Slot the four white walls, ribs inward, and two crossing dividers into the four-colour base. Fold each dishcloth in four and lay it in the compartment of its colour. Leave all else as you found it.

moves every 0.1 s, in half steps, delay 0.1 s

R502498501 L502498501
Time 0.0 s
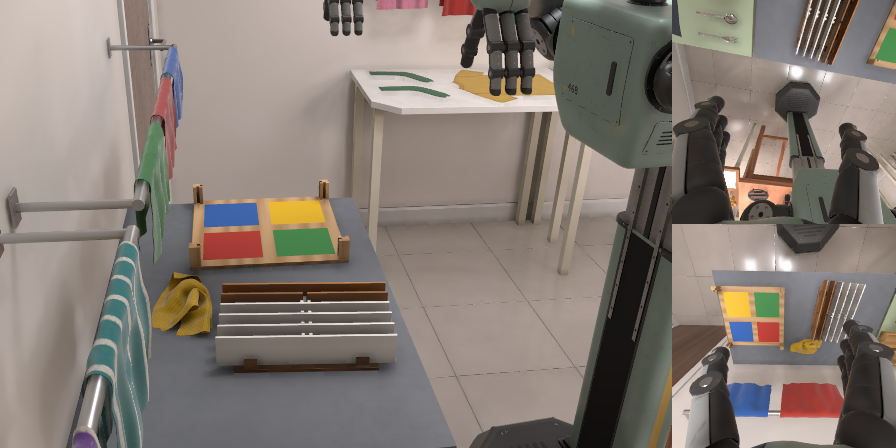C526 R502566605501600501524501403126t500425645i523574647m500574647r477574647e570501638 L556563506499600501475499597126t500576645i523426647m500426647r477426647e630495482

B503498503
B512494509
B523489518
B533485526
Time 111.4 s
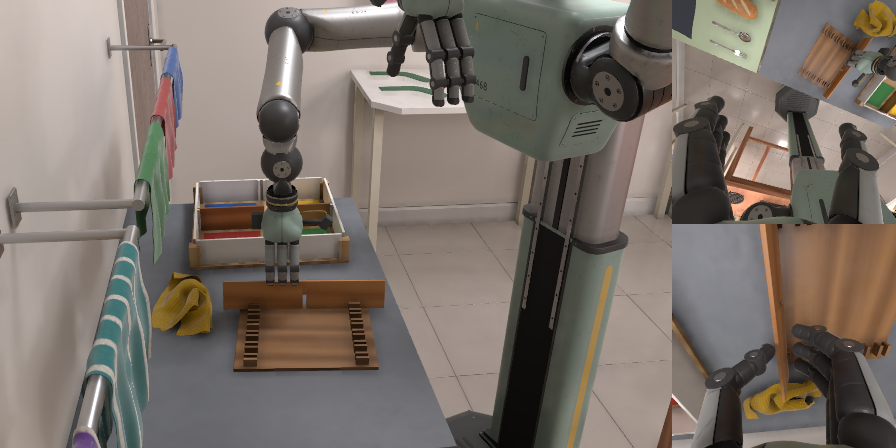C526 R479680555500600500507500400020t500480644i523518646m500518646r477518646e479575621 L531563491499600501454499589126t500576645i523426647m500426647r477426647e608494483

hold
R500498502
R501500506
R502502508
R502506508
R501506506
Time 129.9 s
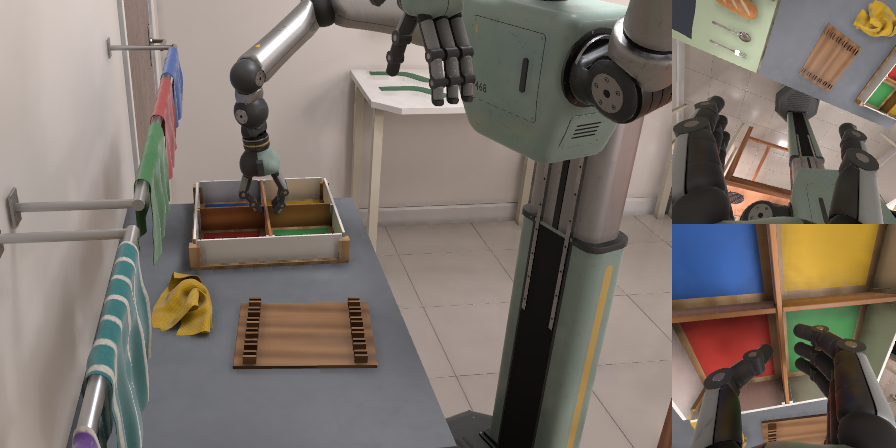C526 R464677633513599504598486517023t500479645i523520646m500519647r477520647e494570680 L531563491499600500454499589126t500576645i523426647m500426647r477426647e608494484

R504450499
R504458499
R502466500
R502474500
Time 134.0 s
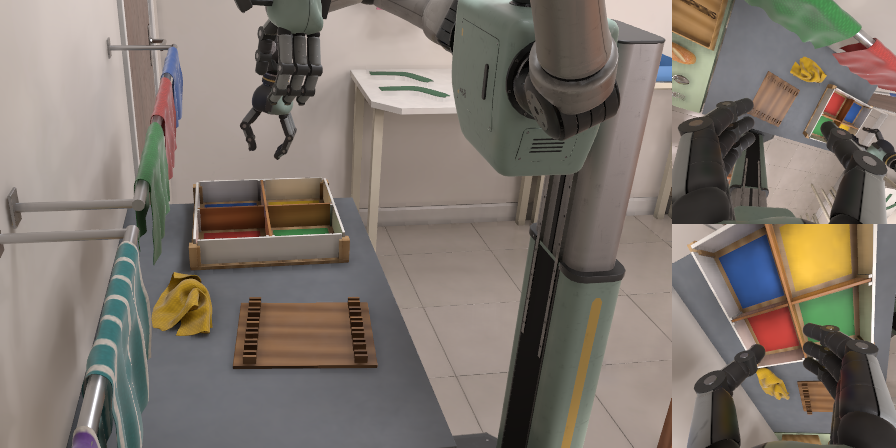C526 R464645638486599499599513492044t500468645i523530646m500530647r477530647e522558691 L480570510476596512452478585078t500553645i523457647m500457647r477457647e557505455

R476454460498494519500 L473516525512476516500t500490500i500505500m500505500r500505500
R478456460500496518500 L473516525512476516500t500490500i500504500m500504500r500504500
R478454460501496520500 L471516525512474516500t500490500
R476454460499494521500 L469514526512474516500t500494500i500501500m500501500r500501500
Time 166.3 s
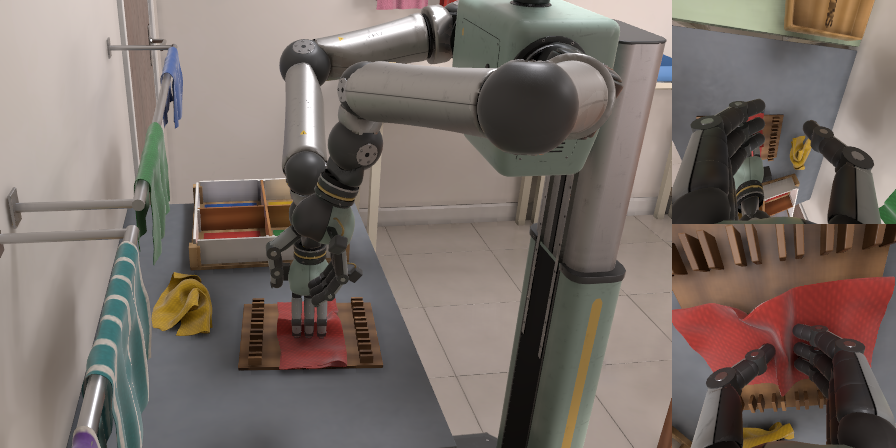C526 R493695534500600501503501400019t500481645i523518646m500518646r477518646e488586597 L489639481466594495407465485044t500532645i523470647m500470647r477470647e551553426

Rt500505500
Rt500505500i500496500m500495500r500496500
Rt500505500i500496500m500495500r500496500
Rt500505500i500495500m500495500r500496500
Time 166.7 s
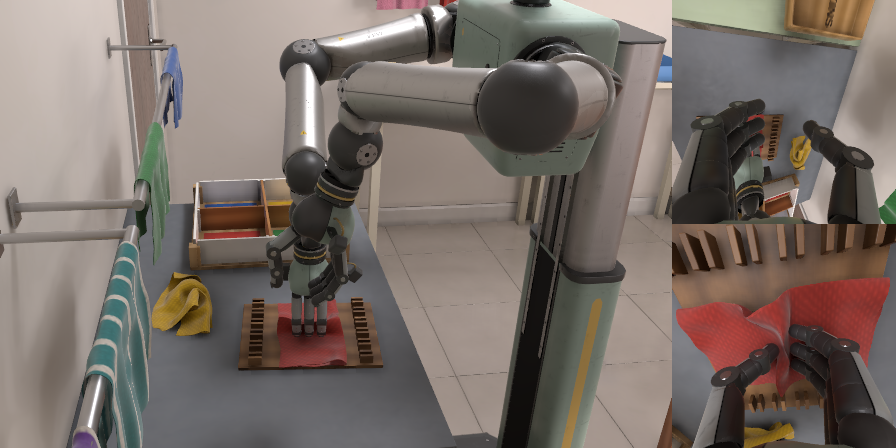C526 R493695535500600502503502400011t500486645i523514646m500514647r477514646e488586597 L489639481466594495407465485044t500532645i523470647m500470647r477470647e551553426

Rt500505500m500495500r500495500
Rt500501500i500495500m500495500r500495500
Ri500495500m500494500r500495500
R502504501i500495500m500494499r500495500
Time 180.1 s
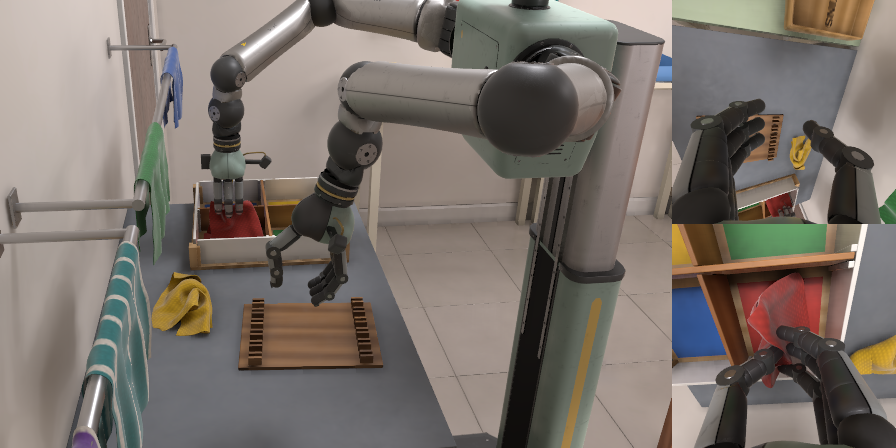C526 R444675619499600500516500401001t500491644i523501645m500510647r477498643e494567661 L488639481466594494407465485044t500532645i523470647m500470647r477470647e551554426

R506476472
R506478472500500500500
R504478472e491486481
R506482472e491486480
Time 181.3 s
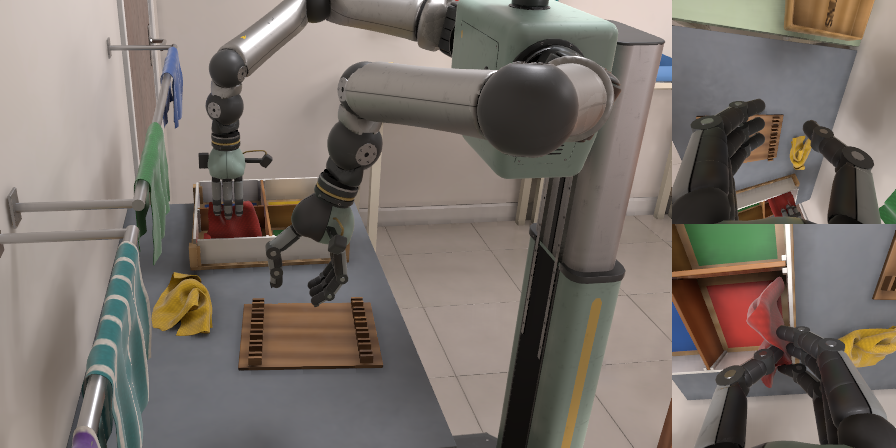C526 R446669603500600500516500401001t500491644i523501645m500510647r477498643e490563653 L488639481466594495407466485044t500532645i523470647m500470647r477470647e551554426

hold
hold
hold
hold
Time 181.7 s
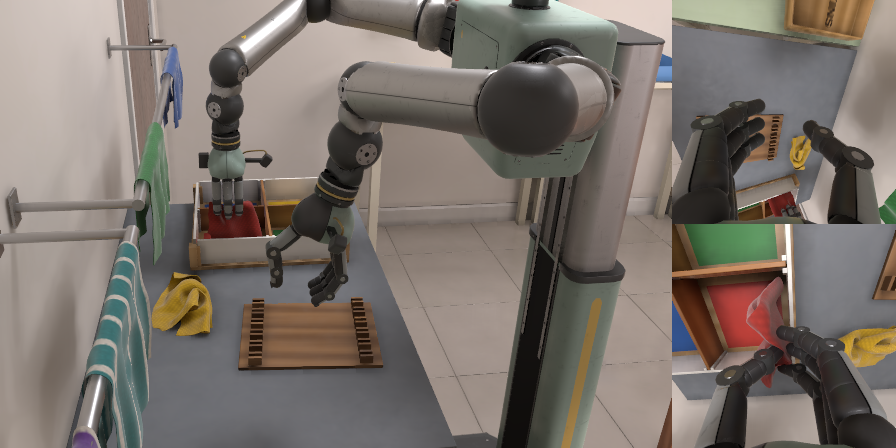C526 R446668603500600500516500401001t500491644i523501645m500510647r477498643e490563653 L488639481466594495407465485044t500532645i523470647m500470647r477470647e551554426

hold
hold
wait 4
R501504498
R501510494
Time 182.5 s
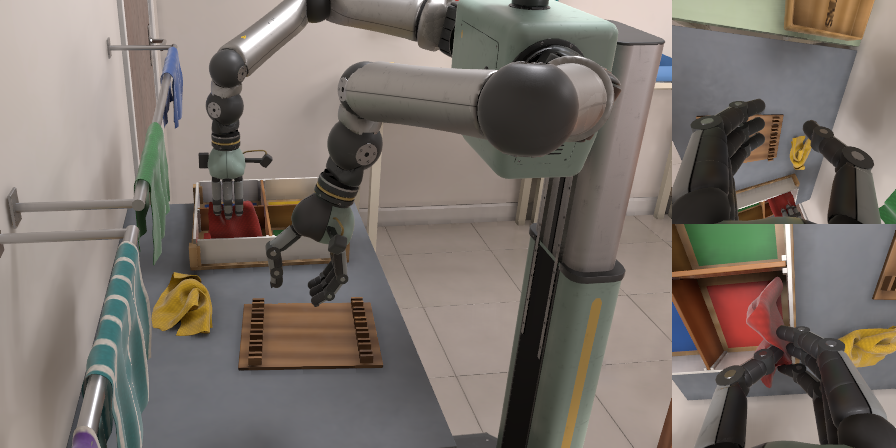C526 R446668603500600500516500401001t500491644i523501645m500510647r477498643e490563653 L488639481466594495407466485044t500532645i523470647m500470647r477470647e551554426

R501514494
R501514496
R501514504
R501514512
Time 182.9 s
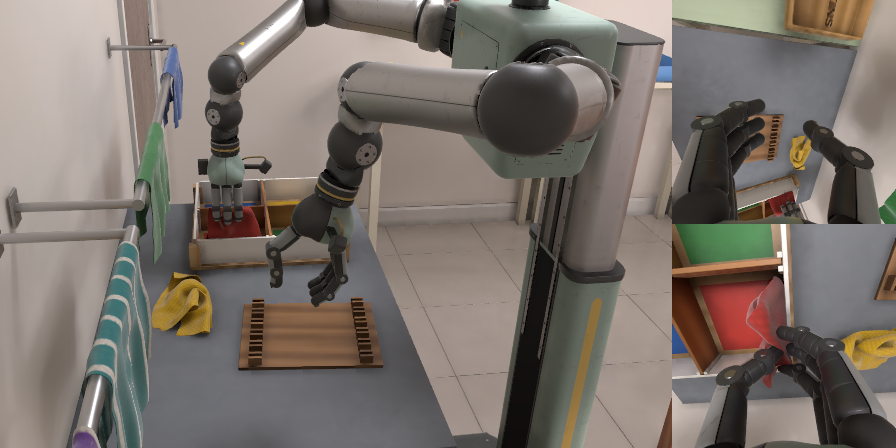C526 R446672601500600500516500401001t500491644i523501645m500510647r477498643e489565651 L488639481466594495407466485044t500532645i523470647m500470647r477470647e551554426

R500514516
R500512518
R499512521
R499512523
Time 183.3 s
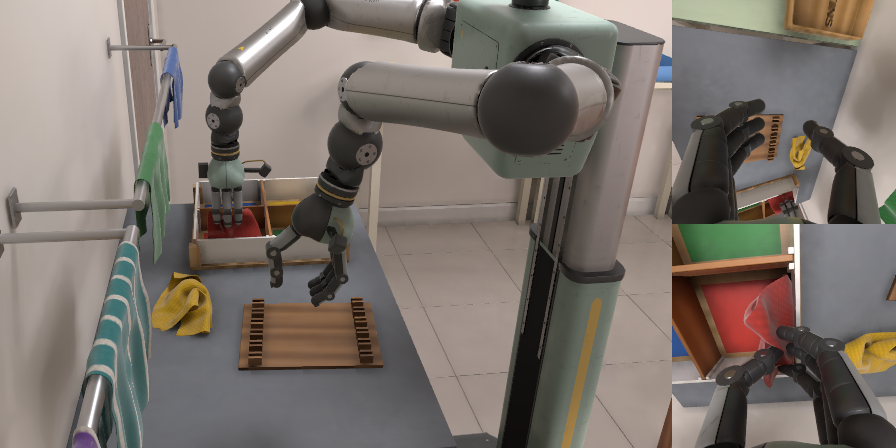C526 R445675604500600500516500401001t500491644i523501645m500510647r477498643e490567652 L488639481466594495407465485044t500532645i523470647m500470647r477470647e551554426

R499512523
R499510523
R499510523
R500512525
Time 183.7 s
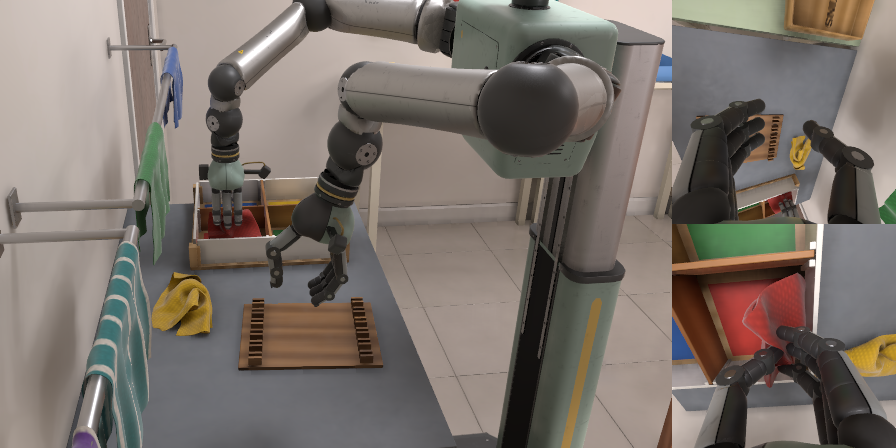C526 R445678610500600500516500401001t500491644i523501645m500510647r477498643e491568655 L488639481466594495407466485044t500532645i523470647m500470647r477470647e551554426

R500514525
R499514523
R499512521
R499512521
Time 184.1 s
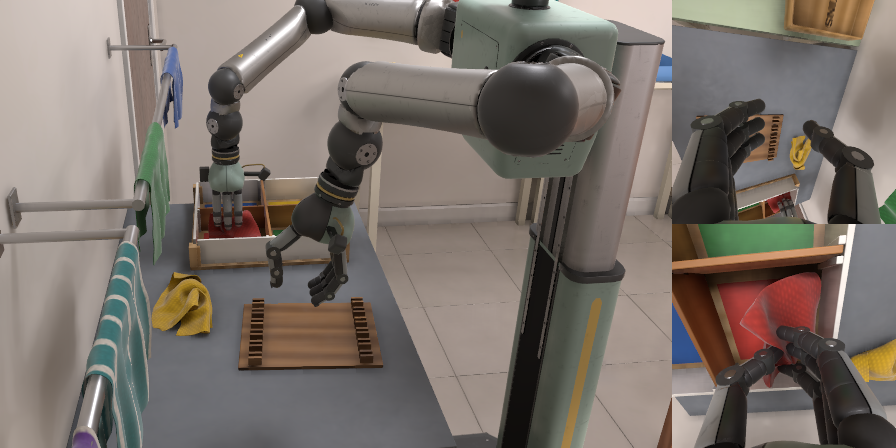C526 R444681615500600500516500401001t500491644i523501645m500510647r477498643e492570657 L488639481466594495407465485044t500532645i523470647m500470647r477470647e551554426

R499512521e499504502
R501514520e500502498
R501512520
R500512518
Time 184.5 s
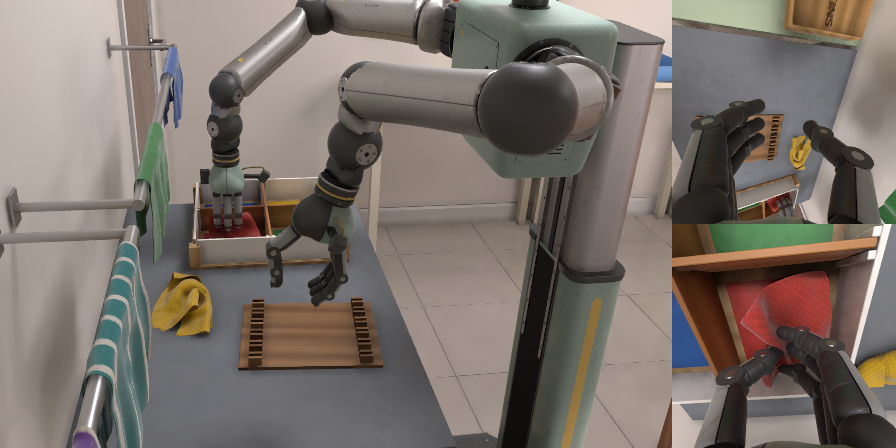C526 R444685619500600500516500401001t500491644i523501645m500510647r477498643e492571658 L488639481466594495407466485044t500532645i523470647m500470647r477470647e551554426

R500512518
R500512516
R499510515
R500510516
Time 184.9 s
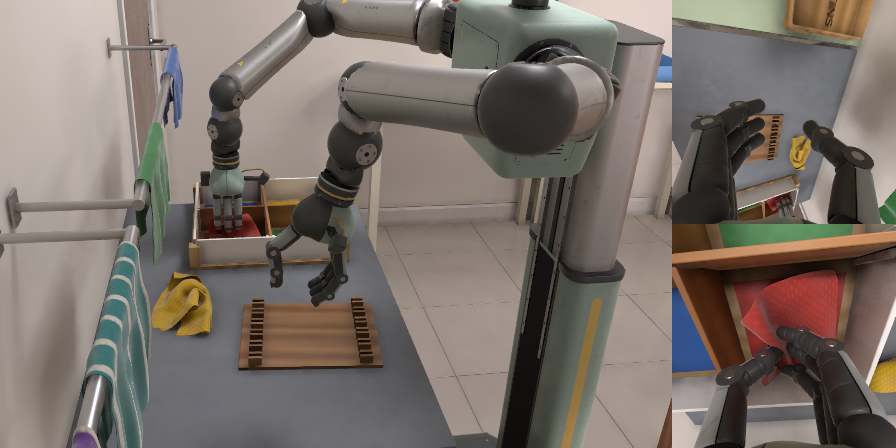C526 R443687623500600500516500401001t500491644i523501645m500510647r477498643e493572659 L488639481466594494407466485044t500532645i523470647m500470647r477470647e551554426

R500510516
R499510515
R501508512
R501508512
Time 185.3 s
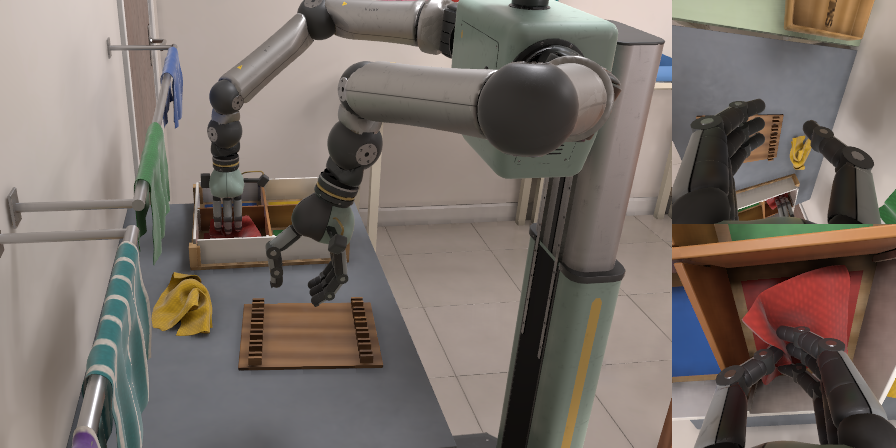C526 R442690626500600500516500401001t500491644i523501645m500510647r477498643e493574660 L488639481466594494407465485044t500532645i523470647m500470647r477470647e551554426

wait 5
R502498500
hold
hold
Rt500511495i500498499m500491497r500501501
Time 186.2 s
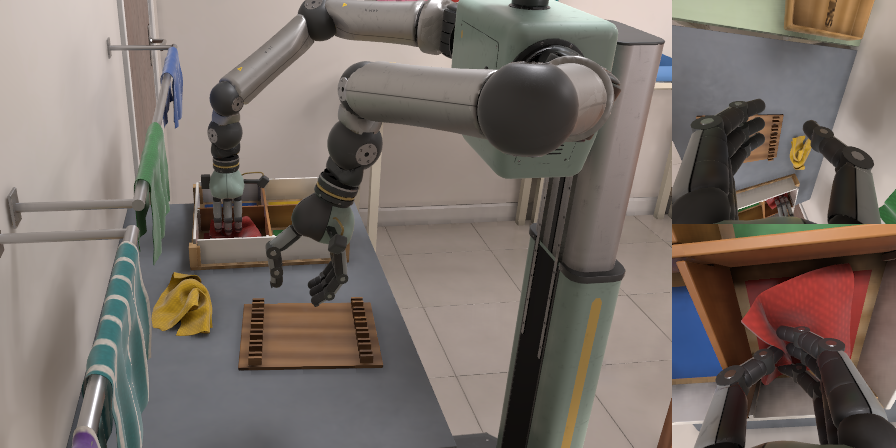C526 R442691627500600500516500401001t500491644i523501645m500510647r477498643e493574660 L488639481466594494407466485044t500532645i523470647m500470647r477470647e551554426

R502498500t500502498i500506501m500499498r500510502
Rt500491500i500515502m500507499r500519503
Rt500488500i500517501m500510499r500519502
Rt500487501i500514501m500510500r500515501
Rt500492501m500506500
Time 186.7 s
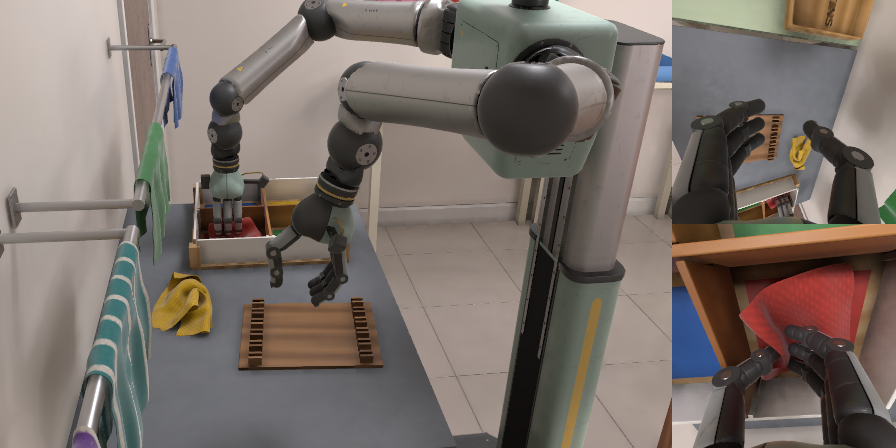C526 R442691627500600500516500401011t500486644i523513646m500514646r477512646e493574660 L488639481466594494407466485044t500532645i523470647m500470647r477470647e551554426

Ri500503500
R502498501t500497501
hold
R502498501
R502496501
hold
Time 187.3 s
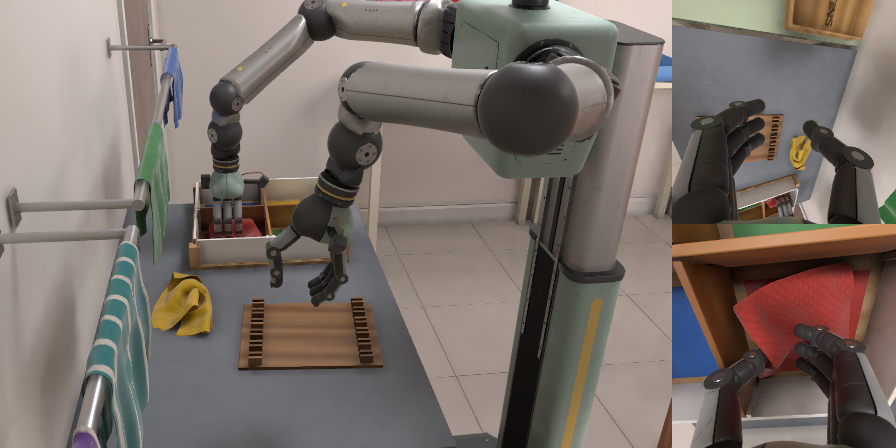C526 R442691627500600500516500401025t500478645i523520646m500520646r477520646e493574660 L488639481466594495407466485044t500532645i523470647m500470647r477470647e551554426

R502498500
R502498500
R502496500
Rt500500499
R502494500
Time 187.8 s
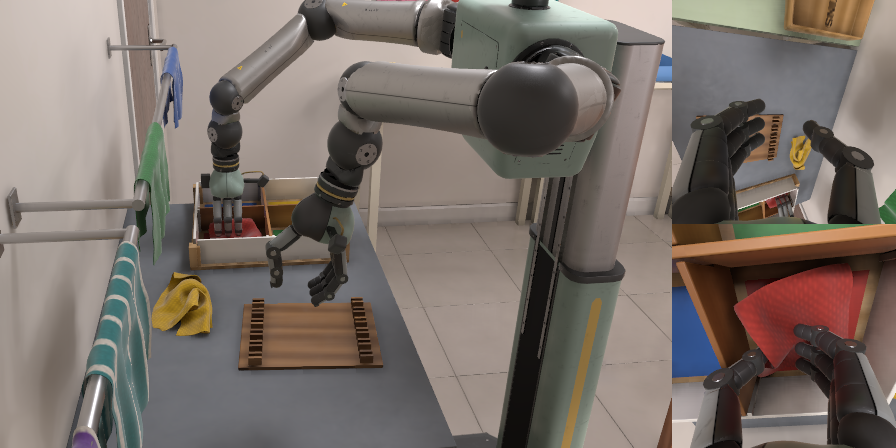C526 R442690627500600500516500401025t500477645i523520646m500520646r477520646e493574660 L488639481466594494407466485044t500532645i523470647m500470647r477470647e551554426

R504488499t500501499
R504484499t500501500
R502482500
R502480500
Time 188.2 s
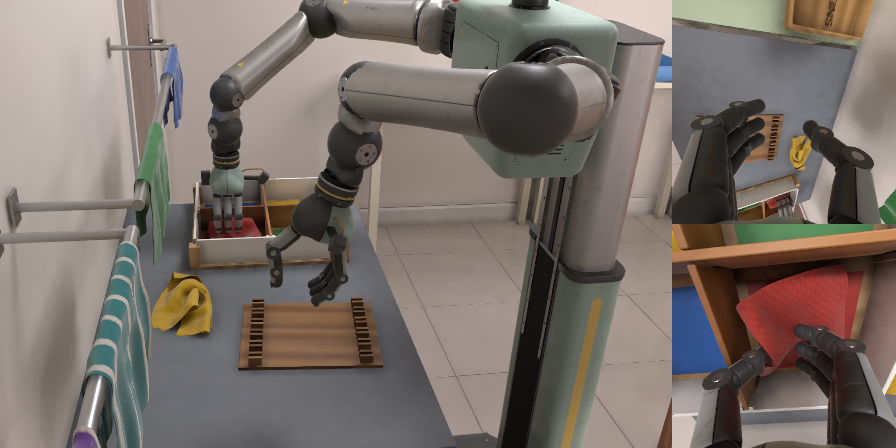C526 R442688627500600500516500401025t500478644i523520646m500520646r477520646e494573661 L488639481466594494407466485044t500532645i523470647m500470647r477470647e551554426

R502478500
R502476500t500496500i500505500m500504500r500504500
R504474499t500492500i500508500m500508500r500508500
R504472499t500490500i500509500m500509500r500509500
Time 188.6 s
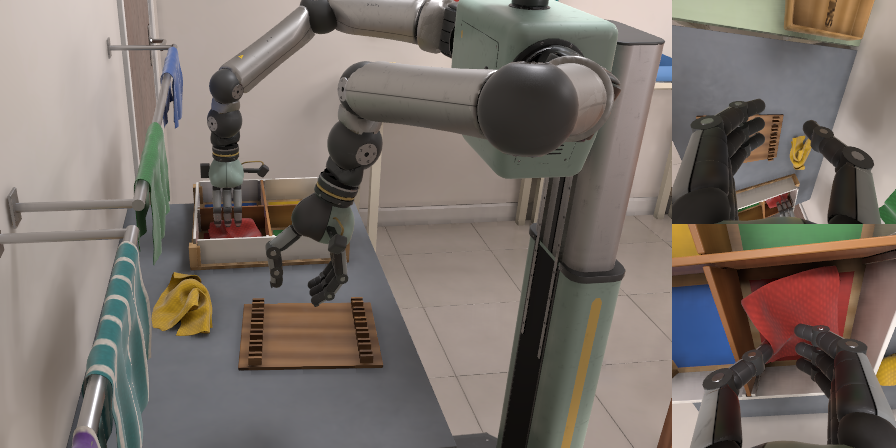C526 R442684627500600500516500401025t500478645i523521646m500521646r477521646e494571662 L488639481466594494407466485044t500532645i523470647m500470647r477470647e551554426

R503470497t500493500
R505470495
R506468490
R505468488i500501500
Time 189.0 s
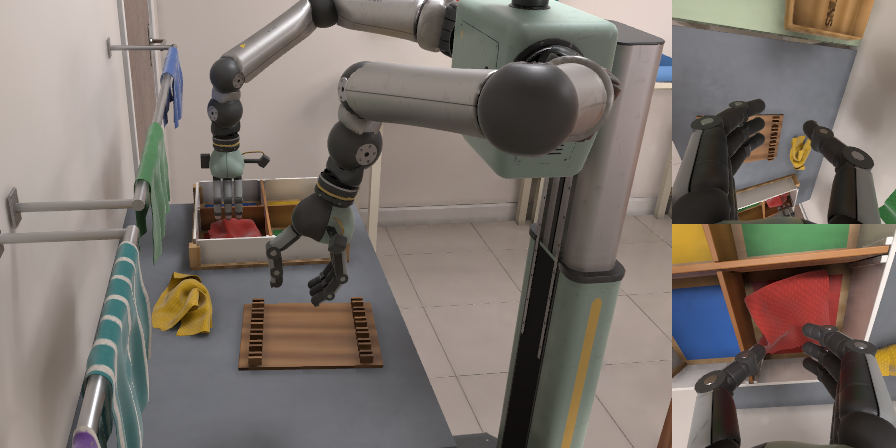C526 R443677626500600500516500401043t500469645i523529647m500530646r477530646e495568664 L488639481466594494407466485044t500532645i523470647m500470647r477470647e551554426

R505470488e499478496
R505468486
R507468486
R507468486
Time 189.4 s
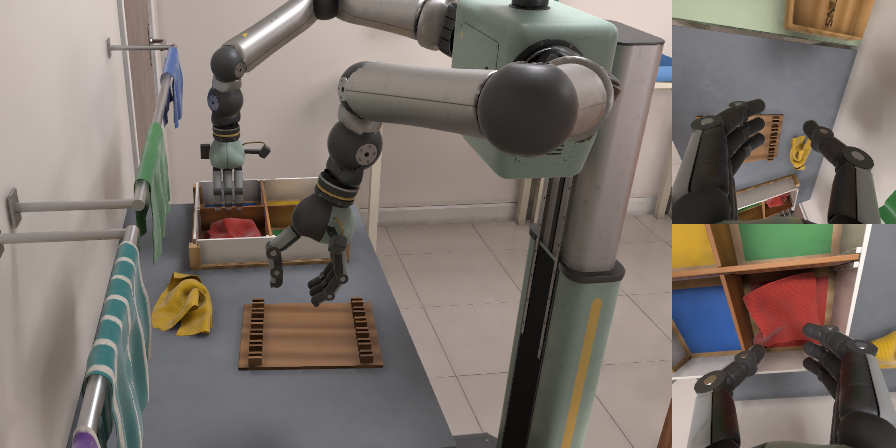C526 R444670623500600500516500401043t500469645i523530647m500530646r477530646e496563663 L488639481466594494407466485044t500532645i523470647m500470647r477470647e551554426

R507466488
R506474490
R503488497
hold
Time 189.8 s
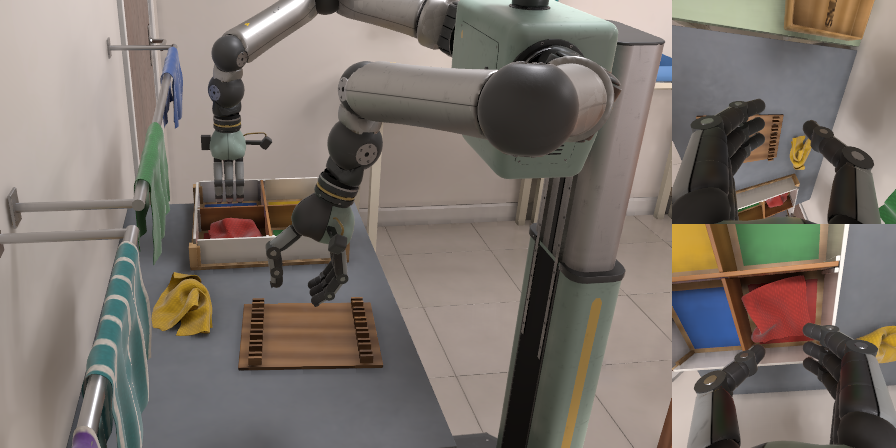C526 R445665621500600500516500401044t500469645i523530647m500530646r477530646e496560664 L489639481466594495407465485044t500532645i523470647m500470647r477470647e551554426

hold
hold
R504492489501496504500 L498494500500500502500
R503484479504492507500 L496488499499500504500
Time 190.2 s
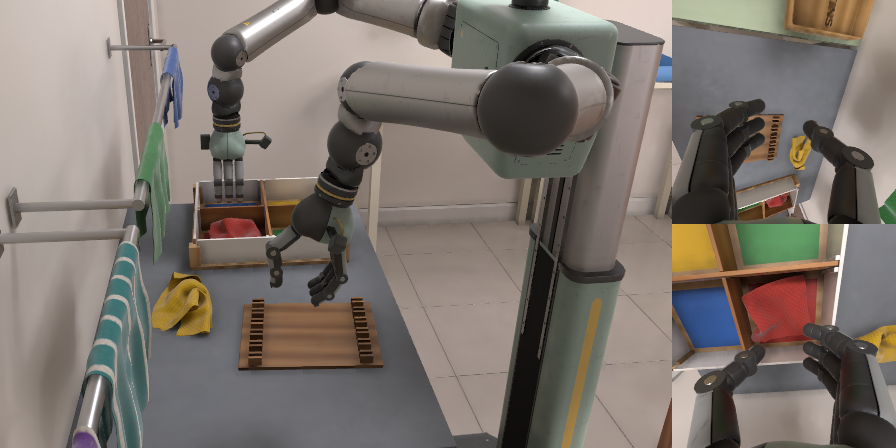C526 R444665620500600500516500401044t500469645i523530647m500530646r477530646e496560663 L488639481466594495407465485044t500532645i523470647m500470647r477470647e551554426

R503476470506488509500 L491484498497500507500
R502472465509486510500 L489482498498500509500
R501466454509484512500 L485478497498500511500
R502462448511480514500 L483474496498500511500
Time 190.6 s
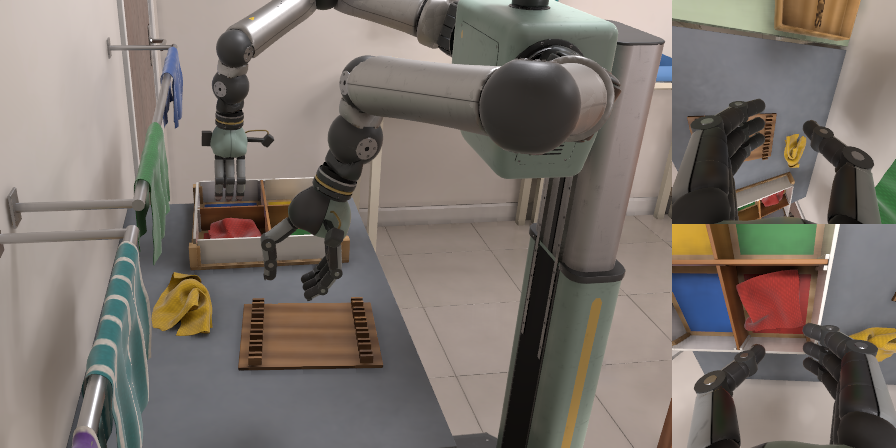C526 R444659613492600505525507403044t500469645i523530647m500530646r477530646e495557661 L486636481461592493409460485044t500532645i523470647m500470647r477470647e552553426

R504458446512478516500 L481472498499500513500
R503458444512478518500e486466452 L479472499499500515500
R503458444512478518500 L481472498499500513500
R503458444512478516500 L481472498497500513500
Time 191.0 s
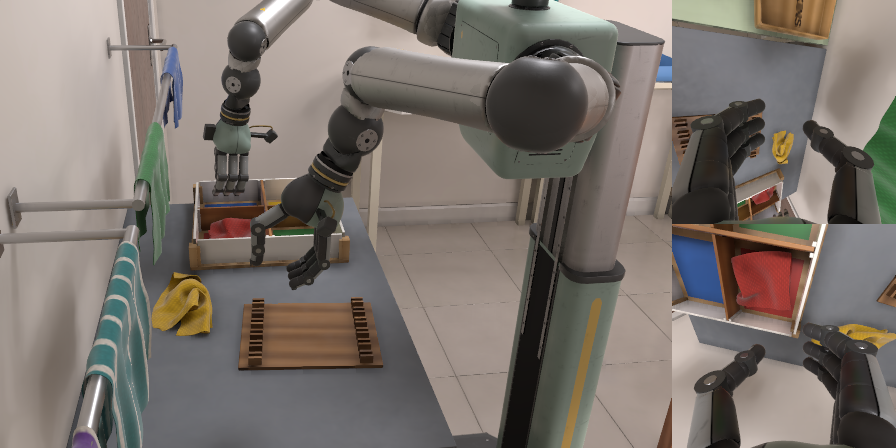C526 R444650601478597511539519410044t500469645i523530647m500530646r477530646e493551653 L481630480452588492414452486044t500532645i523470647m500470647r477470647e553552426

R503458444512478516500 L479470497497500515500
R501458444512478518500 L479470499499500513500
R503460444512478518500 L481472498499500513500
R504460448512478516500e496470441 L481474498497500513500
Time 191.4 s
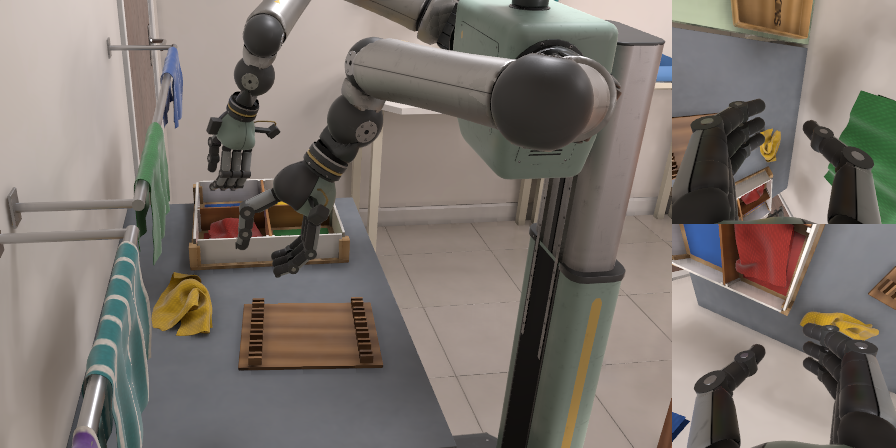C526 R444641588464592515551533420044t500469645i523530647m500530646r477530646e491544642 L475624479444582491419443487044t500532645i523470647m500470647r477470647e554552425

R504458446512478516500e504452431 L481472498497500513500
R502458446512478518500e510450428 L481470498497500513500
R503458444512478518500 L481470498497500515500
R504460448512478516500 L479472499499500515500
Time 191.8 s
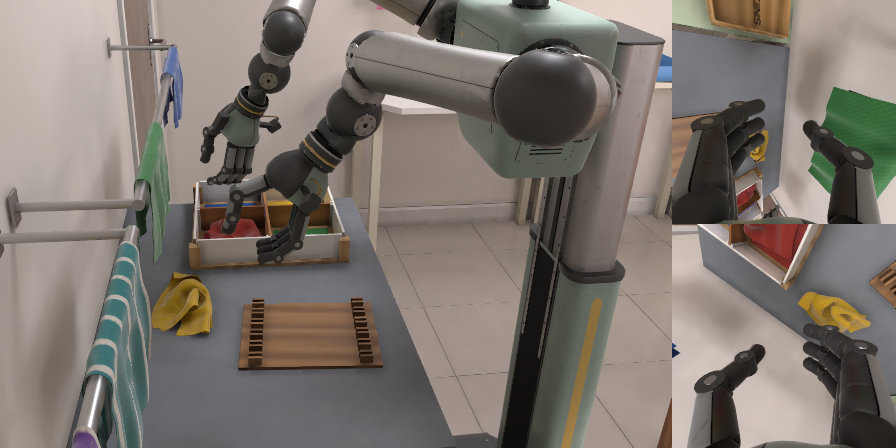C526 R444632576450585516558547433044t500469645i523530647m500530646r477530646e492535628 L471618478436576489425435488044t500532645i523470647m500470647r477470647e555551425

R502460448512478516500e515470441 L479472499499500513500
R502458446512478518500e525458430 L480470501497500513500
R502458446512478518500e525462434 L480470501497502515500
R502458448512478518500 L481472498499500515500
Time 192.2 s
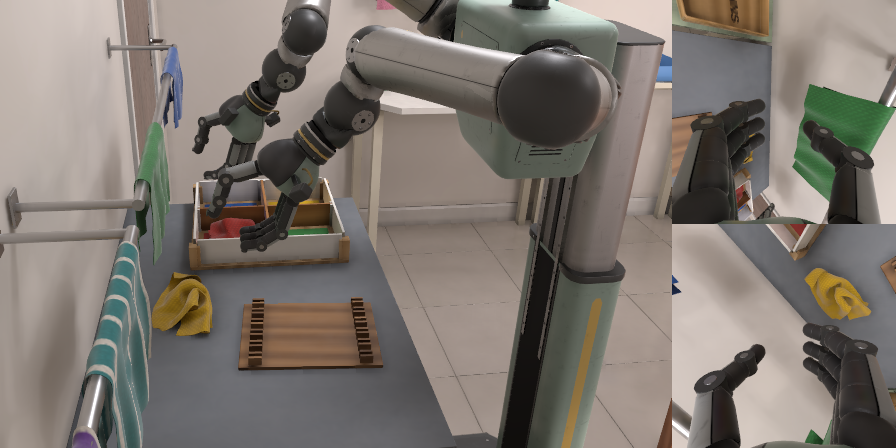C526 R443624565439578514561558446044t500469645i523530647m500530646r477530646e496527615 L466612477430570488430429489044t500532645i523470647m500470647r477470647e556551425

R502460448512478518500 L481472498499500513500
R502458446512476518500 L478470501497500513500
R502458448512476516500 L478472501497500513500e500494502
R502460448512478516500 L480472501497500513500
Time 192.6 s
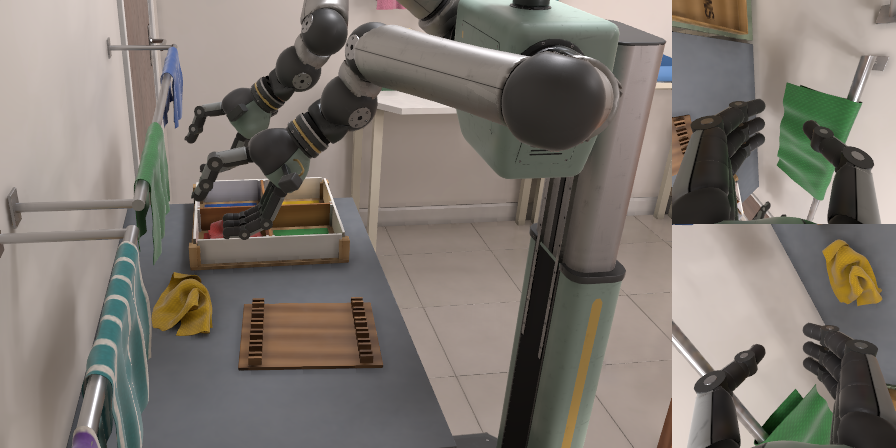C526 R443614551426566509560572466044t500469645i523530647m500530646r477530646e501522604 L460606476422562488439421490044t500532645i523470647m500470647r477470647e557551425

R502460448512478518500 L482472500497500513500
R502458448510478518500 L482470500499500515500
R502458448510478518500e523486466 L479470499499500515500
R501460451512478518500e523486468 L480472501499500513500
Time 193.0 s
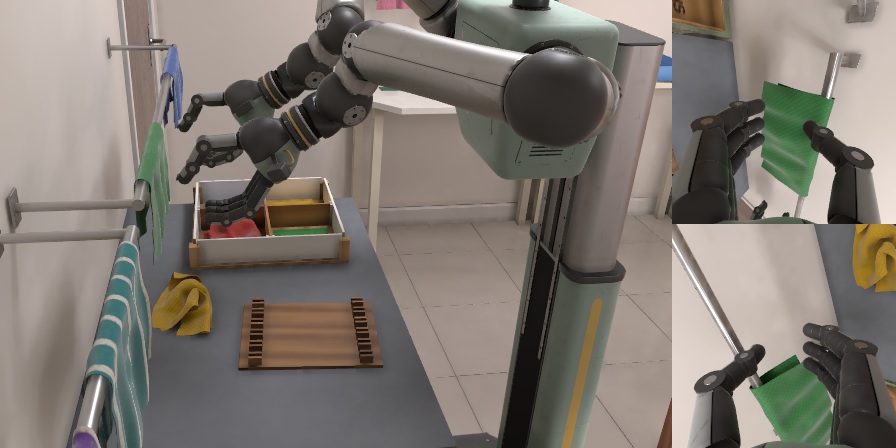C526 R443606540418557502556581480044t500469645i523530647m500530646r477530646e505519596 L456600475417555487446416492044t500532645i523470647m500470647r477470647e557550425

R500458449512478518500e520488471 L480472501497500513500
R500460449512478516500 L482472500497500513500
R502464456510480514500e505500488 L484476500499500513500
R502472467507484513500e501504494 L488480501498500511500
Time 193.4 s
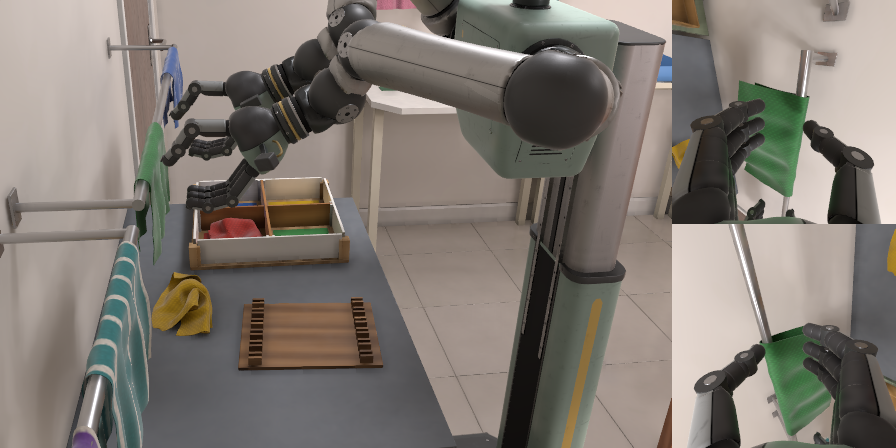C526 R443596527411546491546589499044t500469645i523530647m500530646r477530646e510516589 L450593474412545486455411493044t500532645i523470647m500470647r477470647e557551424

R501478477506488509500 L490484502
R503484485503492505500 L493488504499500504500
R503490493501496504500
hold
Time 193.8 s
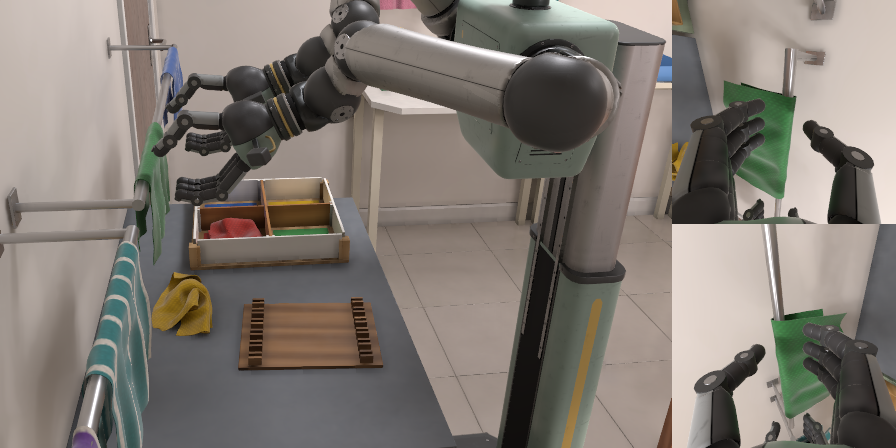C526 R443592521410541486541591506044t500469645i523530647m500530646r477530646e511516588 L448591474410541485460409494044t500532645i523470647m500470647r477470647e557551424

hold
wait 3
R501498506 L503496503
R502500508 L503496505
hold
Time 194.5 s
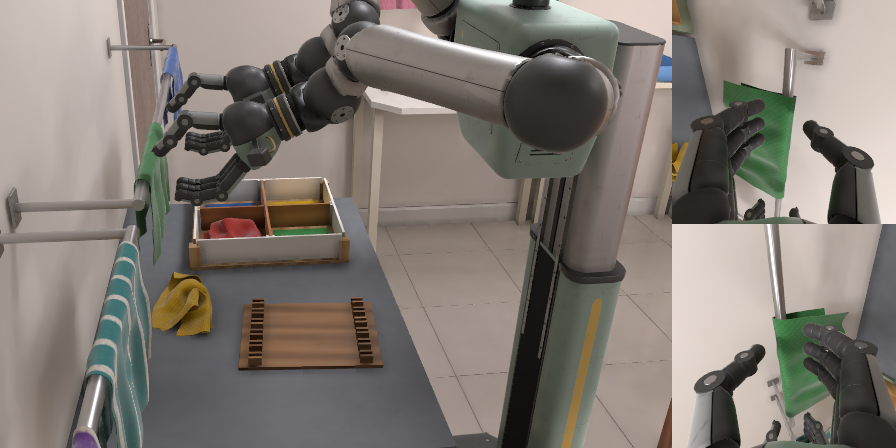C526 R443592521410540486540591506044t500469645i523530647m500530646r477530646e511516588 L448591474410541485460409494044t500532645i523470647m500470647r477470647e557551424

R503498503
hold
hold
R500498502 L500498502500500498500
R497500503500500498500 L496498501501500496500
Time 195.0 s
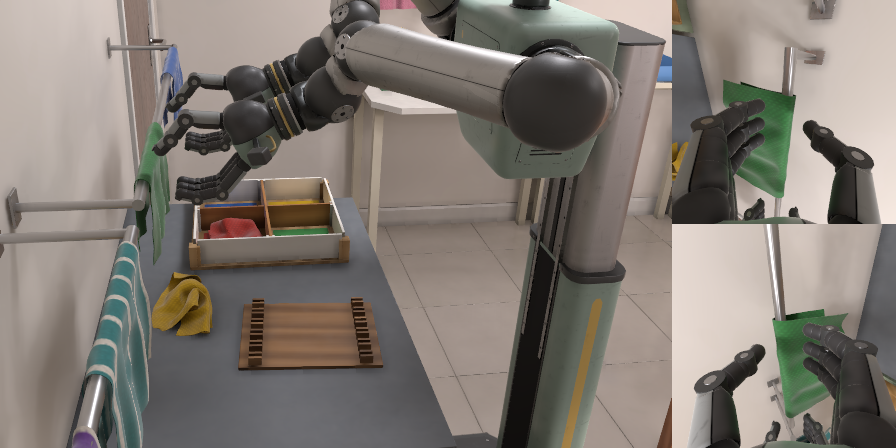C526 R443592521410540486540591506044t500469645i523530647m500530646r477530646e511516588 L448591474410541485460409494044t500532645i523470647m500470647r477470647e557551424

R495502503 L492498502502500491500
R492500502500500498500 L492496502502500489500
R490500500 L492496502502500489500
R490500500501500498500 L492498500502500489500
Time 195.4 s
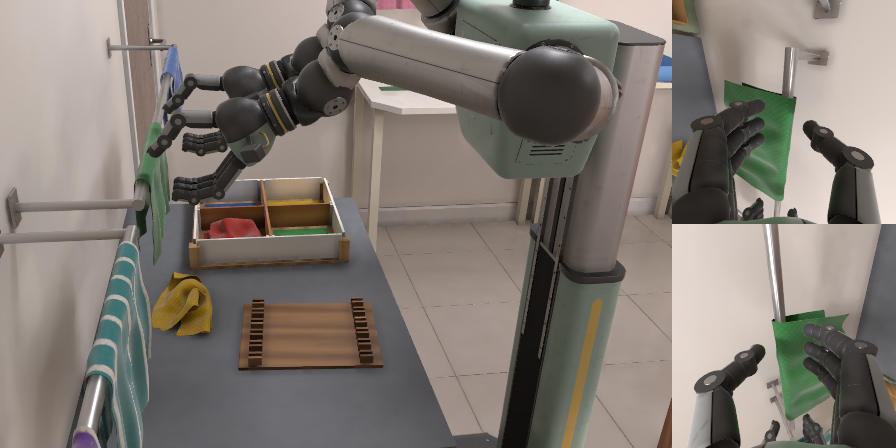C526 R441593521410541486541591506044t500469645i523530647m500530646r477530646e511516589 L447591474412545486455411493044t500532645i523470647m500470647r477470647e555549426

R492502502501498498500 L492498500502500489500
R492502502500498498500 L492498500500500490500
R492502502500500498500 L492498502502500489500
R492500502 L490498502501500487500
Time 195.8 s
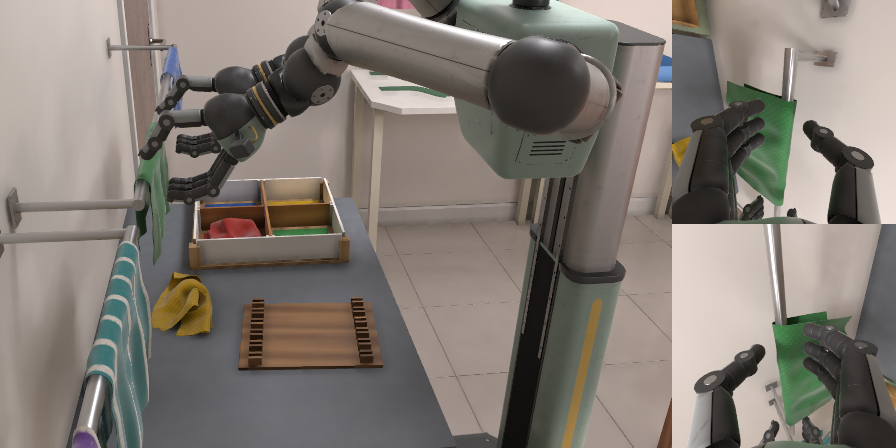C526 R439593521411543486542590507044t500469645i523530647m500530646r477530646e509517590 L445591473416553487448415491044t500532645i523470647m500470647r477470647e553547427

R494500501500500498500 L492496500502500489500
R492502502 L494498499500500492500
R492502502500500498500 L494500501501500494500
R492502502501500498500 L494500501501500496500
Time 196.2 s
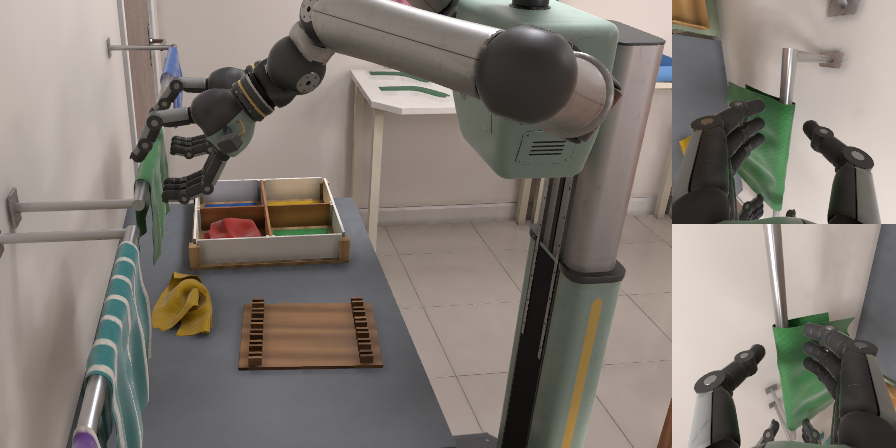C526 R436594521412544486544590507044t500469645i523530647m500530646r477530646e508518590 L442591473421560487441420491044t500532645i523470647m500470647r477470647e550545429

R492502502 L494502501
R492502502500500498500 L494504501500500498500
R492502502 L494504501499500496500
R492502502 L492504502
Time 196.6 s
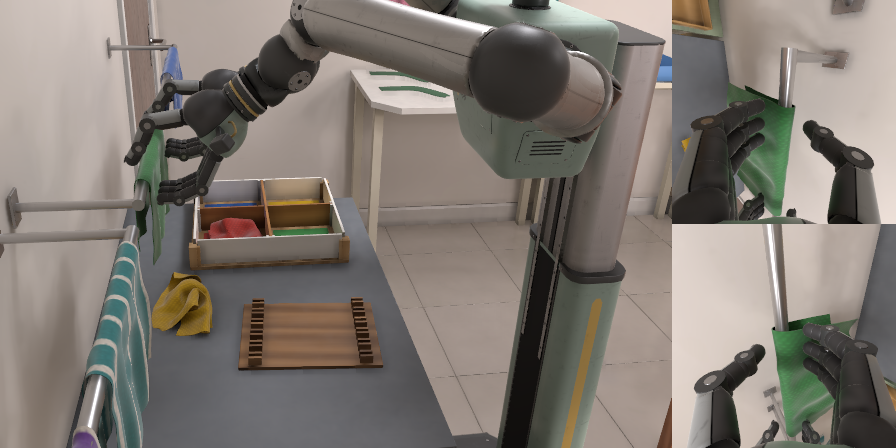C526 R434595520412546486546589507044t500469645i523530647m500530646r477530646e507519591 L440592472423562488439422490044t500532645i523470647m500470647r477470647e548545430

R494502501 L492504502500500498500
R494502501 L494504501
R496500501500500498500 L497502503501500498500
R498500500 L499502502
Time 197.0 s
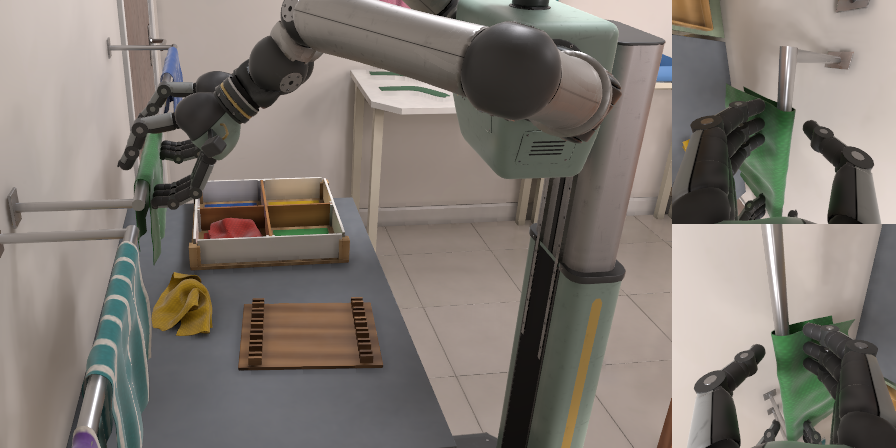C526 R432596520412546486546589507044t500469645i523530647m500530646r477530646e506520591 L438594472424564488437423490044t500532645i523470647m500470647r477470647e547545431

hold
hold
hold
Rt500503500i500497500m500497500r500497500 Lt500497500i500503500m500503500r500503500
